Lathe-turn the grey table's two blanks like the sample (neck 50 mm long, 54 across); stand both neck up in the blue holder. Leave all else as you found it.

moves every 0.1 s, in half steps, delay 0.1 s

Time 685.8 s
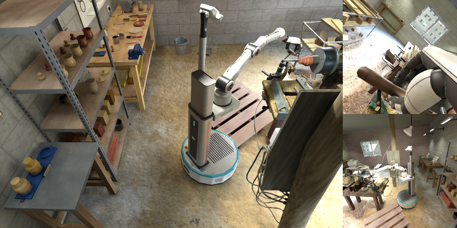C546 R783779710533594493594468512026t521538676i530586678m505585678r483581673l461583655e652726637

hold
hold
hold
hold
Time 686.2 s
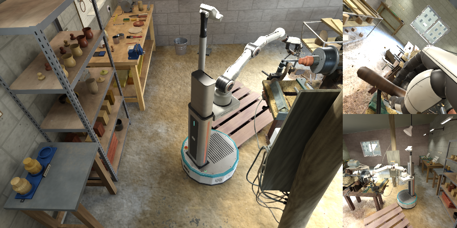C546 R783779710533594493594468512026t521538676i530586678m505585678r483581673l461583655e652726637

hold
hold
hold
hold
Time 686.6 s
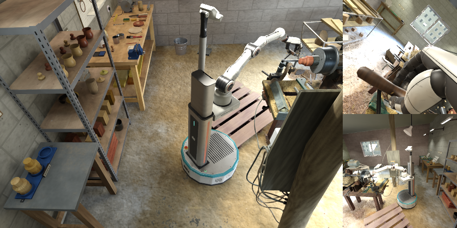C546 R783779710533594493594468512026t521538676i530586678m505585678r483581673l461583655e652726637

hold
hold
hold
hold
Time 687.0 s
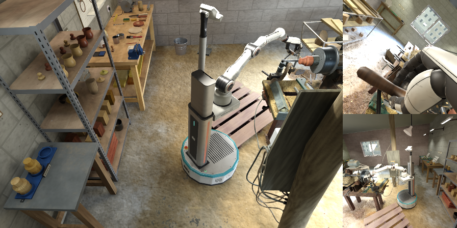C546 R783780710533594493594468512026t521538676i530586678m505585678r483581673l461583655e652726637

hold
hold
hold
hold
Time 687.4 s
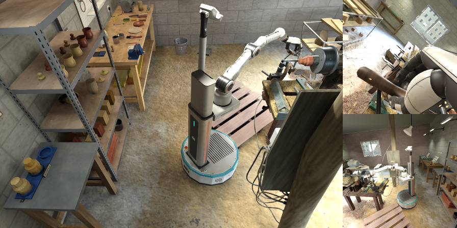C546 R783780710533594493594468512026t521538676i530586678m505585678r483581673l461583655e652726637

R501496488
hold
hold
hold
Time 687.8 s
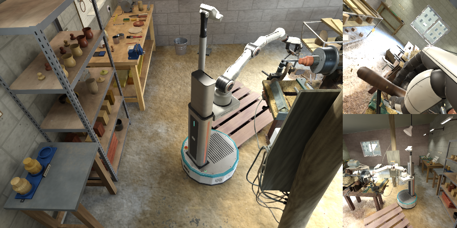C546 R783779710533594493594468512026t521538676i530586678m505585678r483581673l461583655e652726637

hold
hold
hold
hold
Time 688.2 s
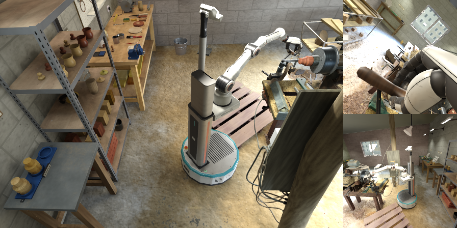C546 R783779710533594493594468512026t521538676i530586678m505585678r483581673l461583655e652726637

hold
hold
hold
R501496488
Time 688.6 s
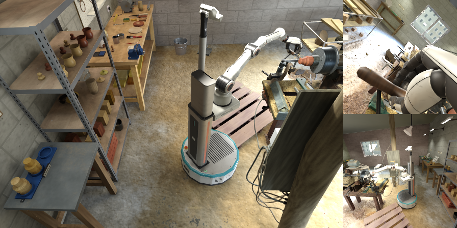C546 R783779710533594493594468512026t521538676i530586678m505585678r483581673l461583655e652726637

hold
hold
hold
hold
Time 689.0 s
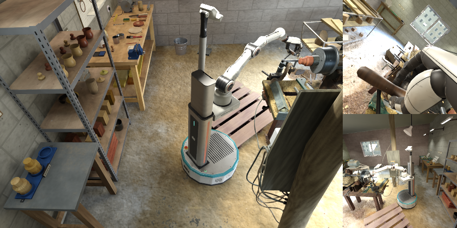C546 R783779710533594493594468512026t521538676i530586678m505585678r483581673l461583655e652726637

hold
hold
hold
hold
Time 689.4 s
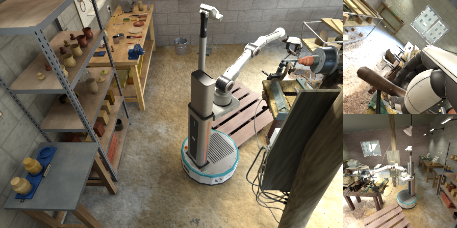C546 R783779710533594493594468512026t521538676i530586678m505585678r483581673l461583655e652726637

hold
hold
hold
hold
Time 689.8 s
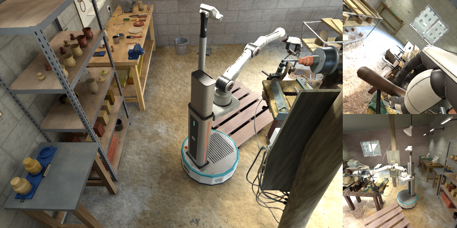C546 R783779710533594493594468512026t521538676i530586678m505585678r483581673l461583655e652726637

hold
hold
R500496487
hold
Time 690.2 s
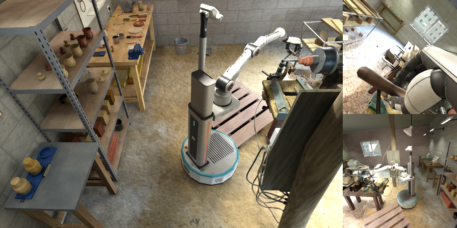C546 R783779710533594493594468512026t521538676i530586678m505585678r483581673l461583655e652726637

Rt494527492m501489496r500497499
hold
hold
hold
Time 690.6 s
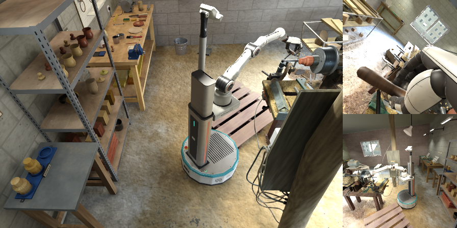C546 R783779710533594493594468512026t521538676i530586678m506585678r482581673l461583655e652726637

hold
hold
hold
hold
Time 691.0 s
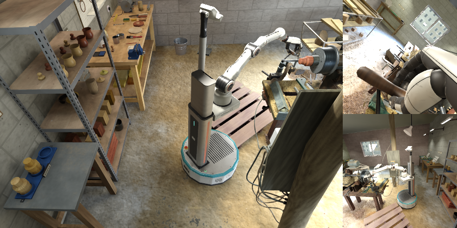C546 R783779710533594493594468512026t521538676i530586678m506585678r482581672l461583655e652726637

hold
hold
hold
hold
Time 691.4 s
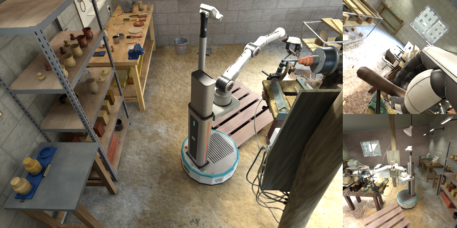C546 R783779709533594493594468512026t521538676i530586678m506585678r482581672l461583655e652726637

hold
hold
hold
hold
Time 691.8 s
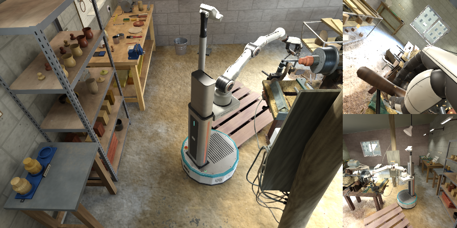C546 R783779709533594493594468512026t521538676i530586678m506585678r482581672l461583655e652726637

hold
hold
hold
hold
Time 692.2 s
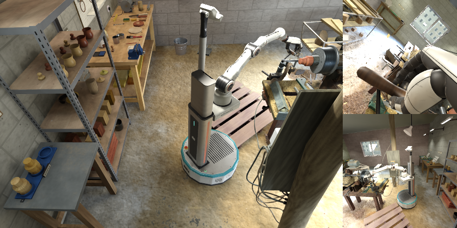C546 R783779709533594493594468512026t521538676i530586678m506585678r482581672l461583655e652726637

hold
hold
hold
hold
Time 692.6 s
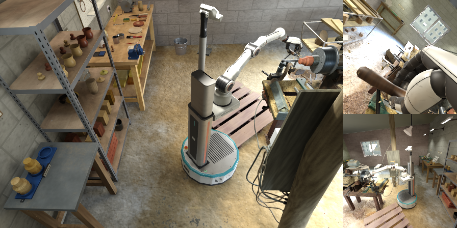C546 R783779709533594493594468512026t521538676i530586678m506585678r482581672l461583655e652726637

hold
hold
R501498488
hold
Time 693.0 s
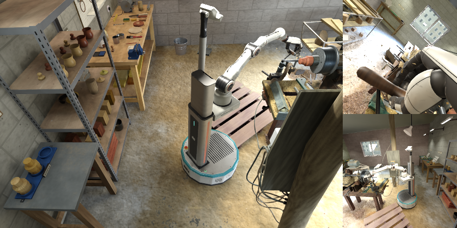C546 R783779709533594493594468512026t521538677i530586678m506585678r482581672l461583655e652726637

hold
hold
hold
R501498488500500500500
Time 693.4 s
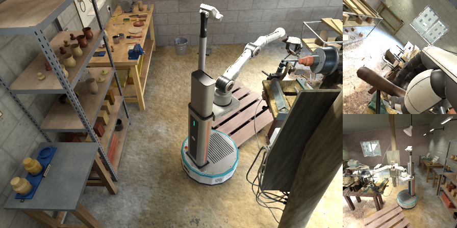C546 R783779709533594493594468512026t521538677i530586678m506585678r482581672l461583655e652726637

hold
hold
hold
hold
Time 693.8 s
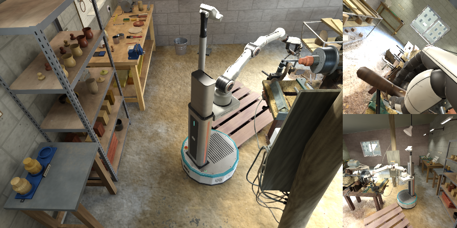C546 R783779709533594494594468511026t521538677i530586678m506585678r482581672l461583655e652726636

hold
hold
hold
hold
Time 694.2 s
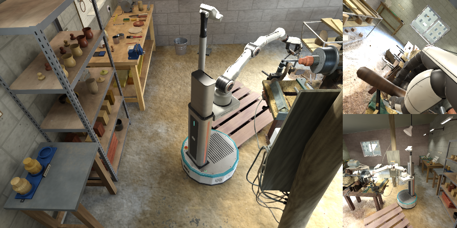C546 R783779709533594494594468511026t521538677i530586678m506585678r482581672l461583655e652726636

R501496488
hold
hold
hold
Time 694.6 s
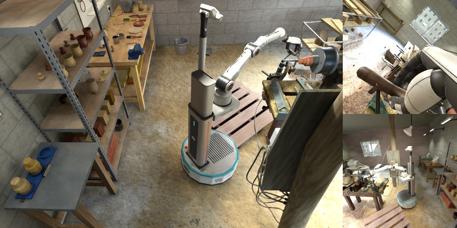C546 R783779709533594494594468511026t521538677i530586678m506585678r482581672l461583655e652726636

hold
hold
hold
hold
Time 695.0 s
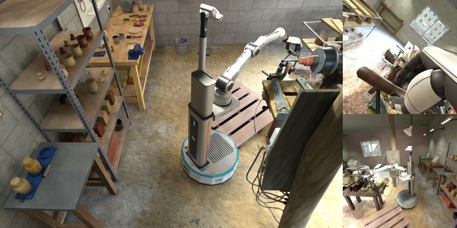C546 R783779709533594494594468511026t521538677i530586678m506585678r482581672l461583655e652726636

hold
hold
R501498488500500500500
hold
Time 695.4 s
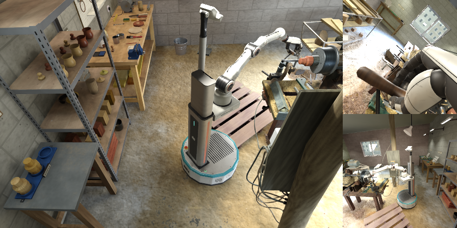C546 R783779709533594494594468511026t521538677i530586678m506585678r482581672l461583655e652725636

R501496488
hold
hold
hold
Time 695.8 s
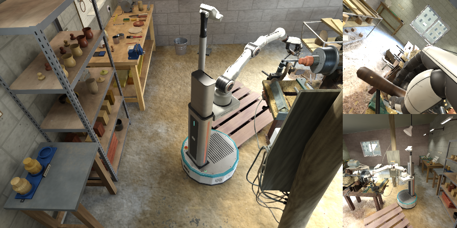C546 R783779709533594494594468511026t521538677i530586678m506585678r482581672l461583655e652725636

hold
hold
hold
hold
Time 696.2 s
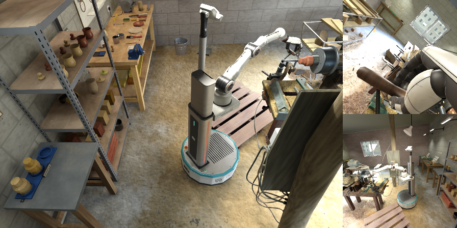C546 R783779709533594494594468511026t521538677i530586678m506585678r482581672l461583655e652725636

hold
hold
R501496488
hold
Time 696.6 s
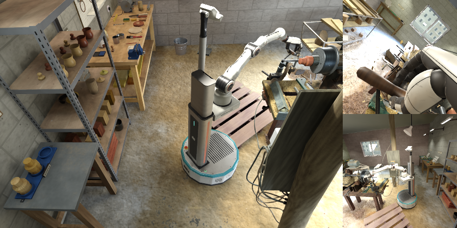C546 R783779709533594494594468511026t521538677i530586678m506585678r482581672l461583655e652725636

hold
hold
hold
hold
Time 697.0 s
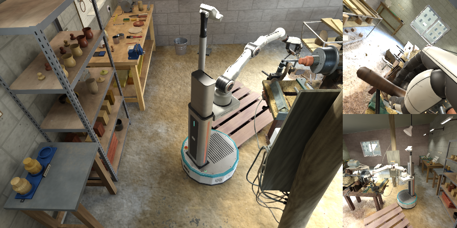C546 R783779709533594494594468511026t521538677i530586678m506585678r482581672l461583655e652725636

hold
hold
hold
hold
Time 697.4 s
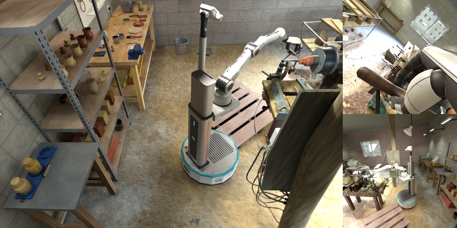C546 R783779709533594494594468511026t521538677i530586678m506585678r482581672l461583655e652725636

R501496488500500500500
hold
hold
hold
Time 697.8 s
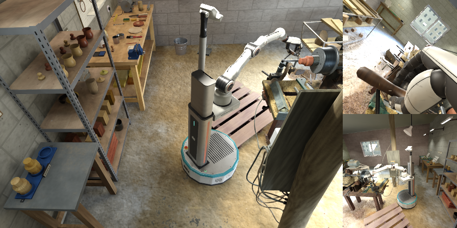C546 R783779709533594494594468511026t521538677i530586678m506585678r482581672l461583655e652725636

hold
hold
hold
hold
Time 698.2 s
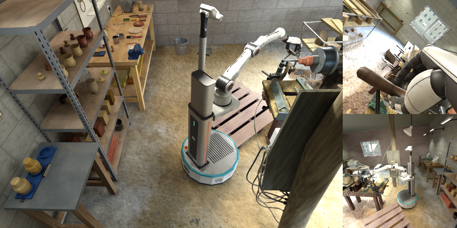C546 R783779709533594494594468511026t521538677i530586678m506585678r482581672l461583655e652725636

hold
R503496487
hold
hold
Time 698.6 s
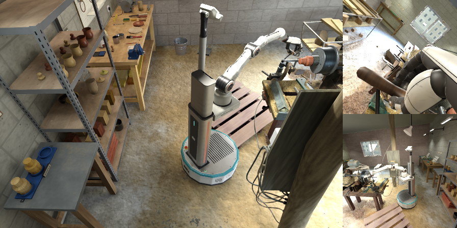C546 R783779709533594494594468511026t521538677i530586678m506585678r482581672l461583655e652725636

R500496487
hold
hold
hold
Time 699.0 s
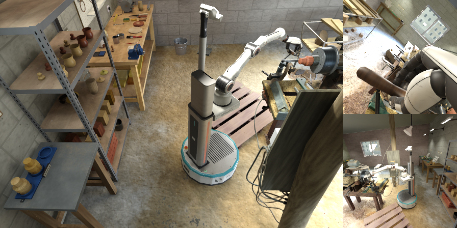C546 R783779709533594494594468511026t521538677i530586678m506585678r482581672l461583655e652725636

hold
hold
hold
hold
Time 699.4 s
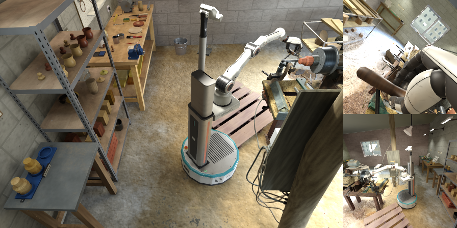C546 R783779709533594494594468511026t521538677i530586678m506585678r482581672l461583655e652725636

hold
hold
hold
hold
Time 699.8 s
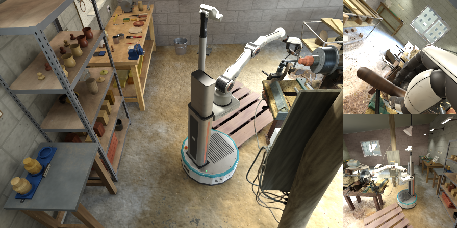C546 R783779709533594494594468511026t521538677i530586678m506585678r482581672l461583655e652725636

hold
hold
hold
hold
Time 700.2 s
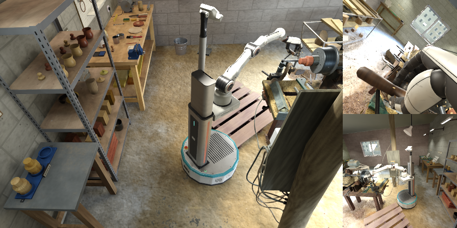C546 R783779709533594494594468511026t521538677i530586678m506585678r482581672l461583655e652725636

hold
R501494488
Rt495527492i498485495m501489495
hold
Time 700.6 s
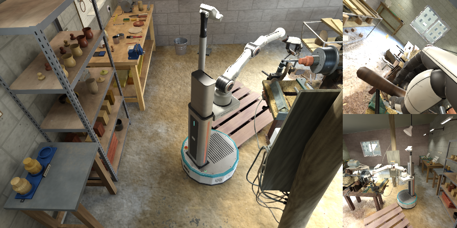C546 R783779709533594494594468511026t521538677i530585678m506585678r482581672l461583655e652725636

R501496488500500500500
hold
hold
hold
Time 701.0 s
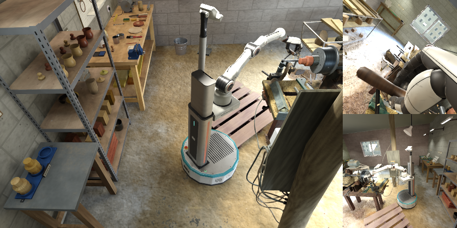C546 R783779709533594494594468511026t521538677i529585678m507585678r482581672l461583655e652725636

hold
hold
hold
hold
